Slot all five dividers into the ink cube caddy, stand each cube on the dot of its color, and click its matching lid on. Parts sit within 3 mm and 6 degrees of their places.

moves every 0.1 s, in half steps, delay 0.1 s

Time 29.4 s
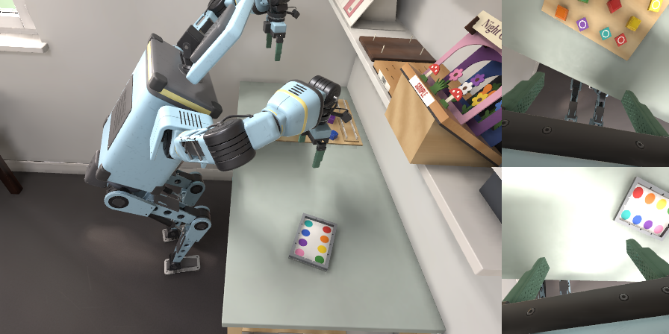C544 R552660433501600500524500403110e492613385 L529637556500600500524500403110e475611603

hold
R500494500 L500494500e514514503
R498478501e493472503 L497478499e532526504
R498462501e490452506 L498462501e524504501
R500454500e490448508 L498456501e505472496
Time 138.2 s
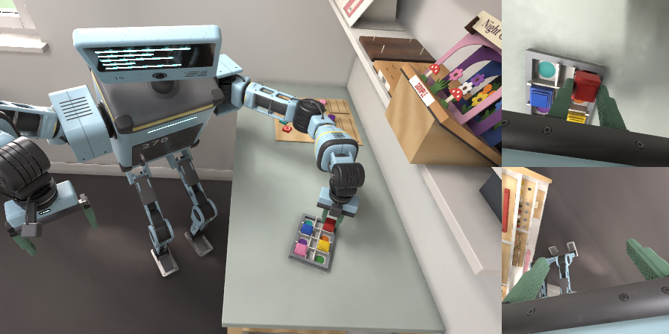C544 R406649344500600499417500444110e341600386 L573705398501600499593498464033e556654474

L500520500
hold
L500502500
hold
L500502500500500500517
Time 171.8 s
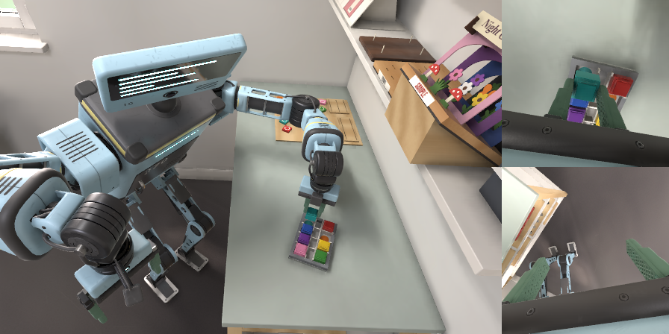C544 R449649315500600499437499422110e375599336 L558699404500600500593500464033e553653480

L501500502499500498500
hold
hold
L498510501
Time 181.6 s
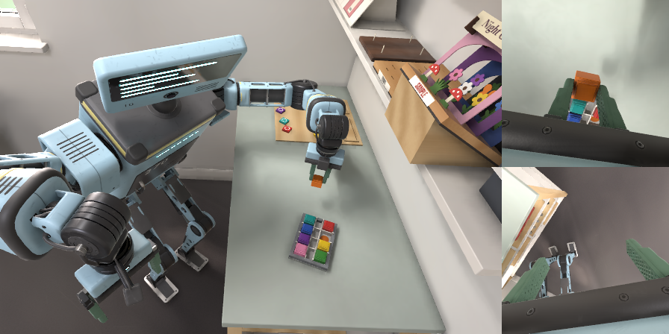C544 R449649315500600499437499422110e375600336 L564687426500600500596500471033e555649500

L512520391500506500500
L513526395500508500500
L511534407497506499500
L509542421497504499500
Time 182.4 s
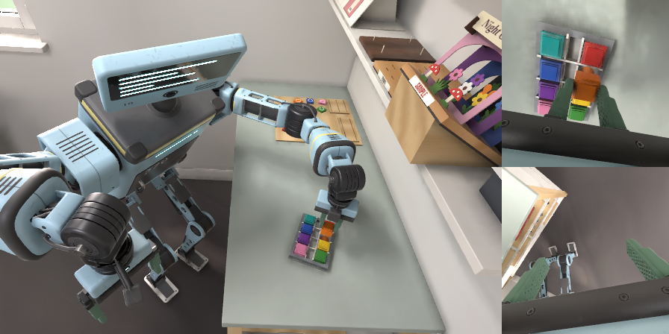C544 R449649315500600499437499422110e375599336 L569699389501600499593499464033e548651463

hold
hold
L502510499
L502520499
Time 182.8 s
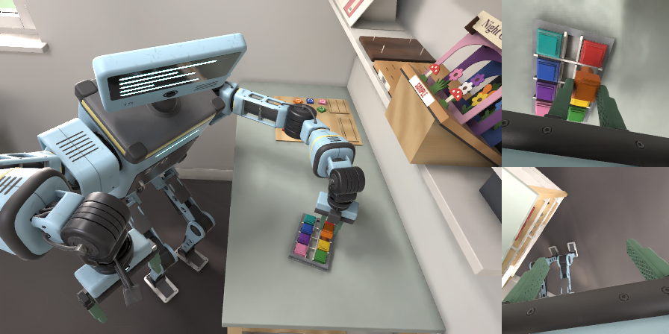C544 R449649315500600499437500422110e375599336 L569700389501600499593499463033e548652463

L501526502
L501526502
L502528499
L502528499
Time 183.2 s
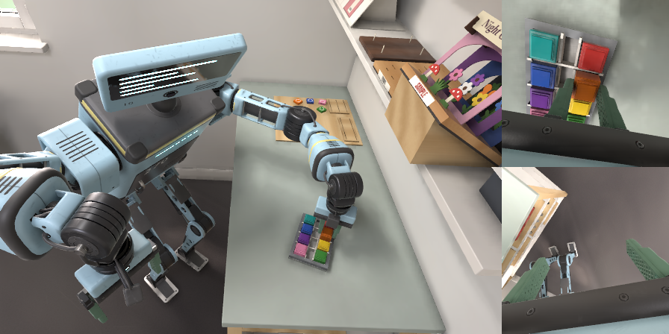C544 R449649315500600499437500422110e375599336 L569705389501600499593499463033e548654463

L500518500
hold
hold
L500504500500500500517
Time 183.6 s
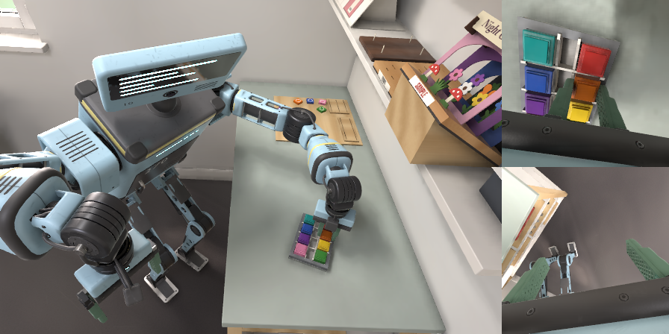C544 R449649315500600499437500422110e375599336 L569708389501600499593499463033e547656463

hold
hold
hold
L500488500
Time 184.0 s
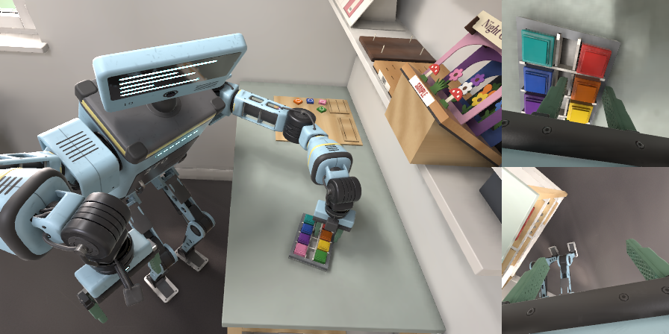C544 R449649315500600499437500422110e375599336 L569709389501600499593499463050e547656463

L500472500
L505464522500494500500
L511468563502486499500
L516478593500480500500
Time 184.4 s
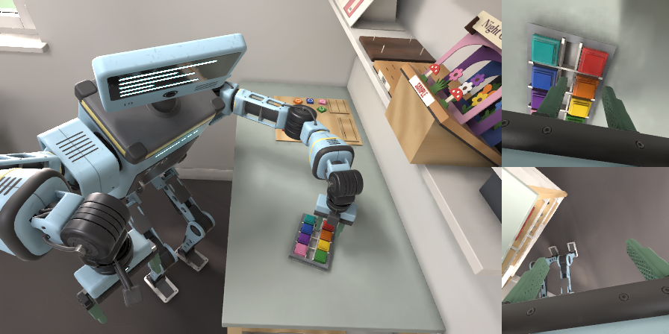C544 R449649315500600499437500422110e375599336 L570703393501600499594499466050e548654465

L519486605501476502500
L519494609501474502500
L517496605501476502500
L518496607501476502500
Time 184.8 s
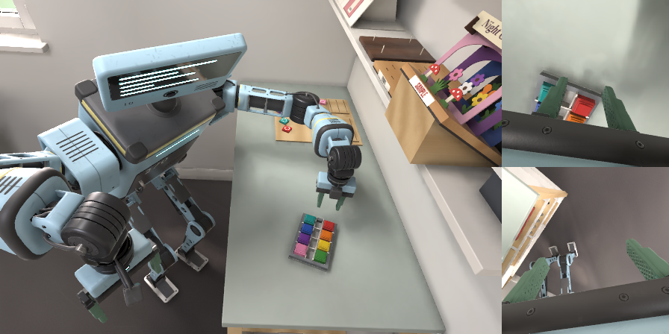C544 R449649315500600499437500422110e375599336 L573700416501600499599499484050e554654487

L518498607500476500500
L518498607502476499500
L518498607503474501500e486492599
L517500605501474502500
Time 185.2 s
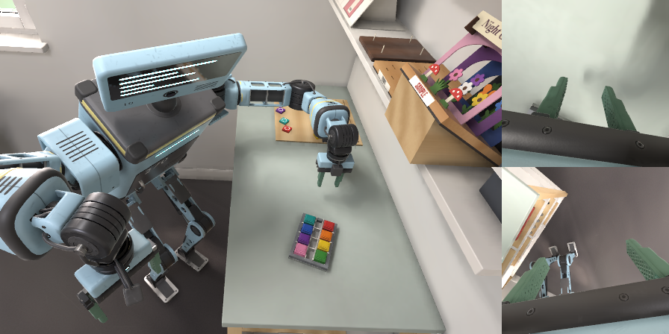C544 R449649316500600499437500422110e375599336 L577700439501600499600499502050e554654510

L518500607501476502500
L517500605501476502500
L517500605500476500500
L517502605500476500500
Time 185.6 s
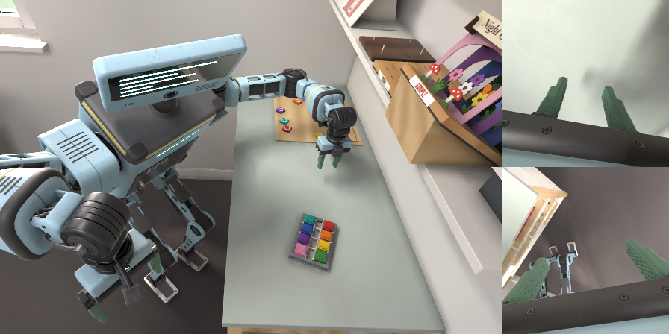C544 R449649315500600499437500422110e375600336 L580700463500600499598500522050e549653529

L517502605500476500500
L517502605500476500500
L518502607501476502500
L518502607501476502500
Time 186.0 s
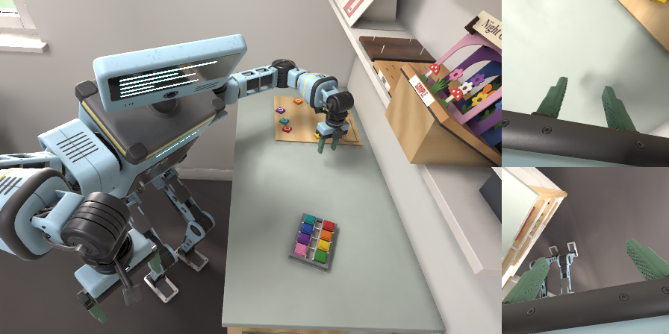C544 R449649315500600499437500422110e375600336 L584700486501600499592500539050e540652546

L518502607502474499500
L517502605502476499500
L517502605500476500500
L517504605500476500500
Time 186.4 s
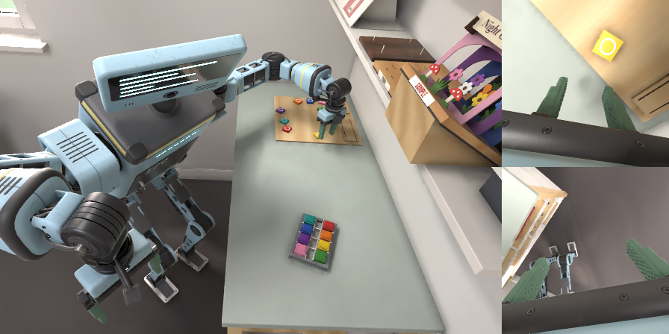C544 R449649315500600499437500422110e375600336 L588701510500600500583500556050e530650558

L517504605500476500500
L517504605500476500500
L517504605500474500500e476500521
L517504605500474500500e481506517
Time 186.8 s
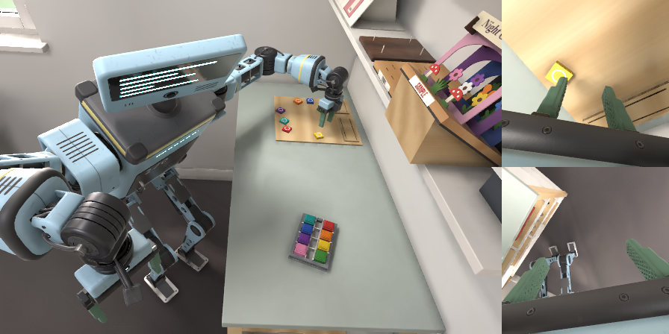C544 R449649315500600499437500422110e375600336 L591701533500600500571500570050e522648564

L517506605502476499500
L515508606502476499500
L515508604500476500500
L517506603500476500500
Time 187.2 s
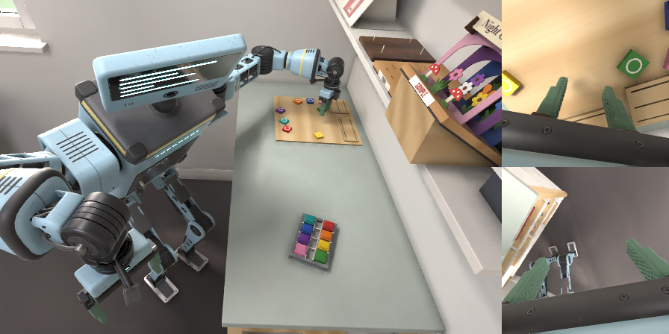C544 R449649315500600499437500422110e375600336 L595703557500600500557500582050e519649567

L518508603502476499500
L519512598502476499500
L518514590500478500500
L513514575500482500500
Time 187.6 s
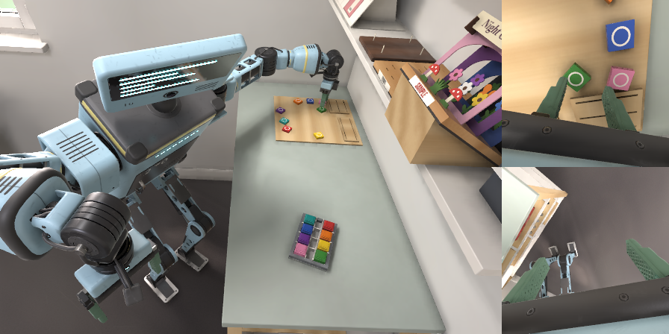C544 R449649315500600499437500422110e375600336 L598705579500600500540500591050e522649565

L508514551502488499500
L506510530502494499500
L503504514
hold
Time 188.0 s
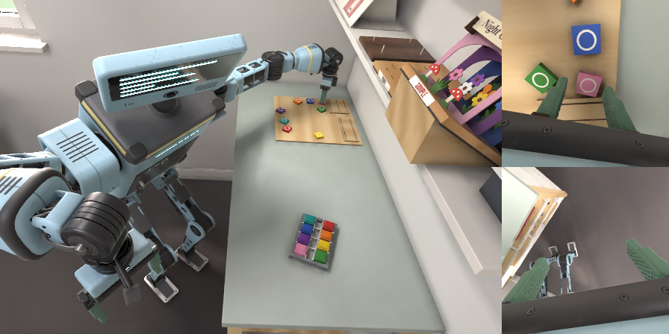C544 R449649315500600499437500422110e375600336 L600707589500600500533500594050e529651559

hold
hold
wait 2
L502502499
hold
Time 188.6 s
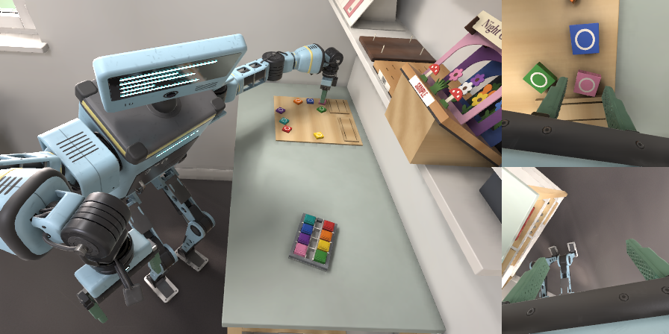C544 R449649315500600499437500422110e375600336 L600707590500600500533500594050e529651558

hold
hold
L501510502
L502520504500502500500
L502522504
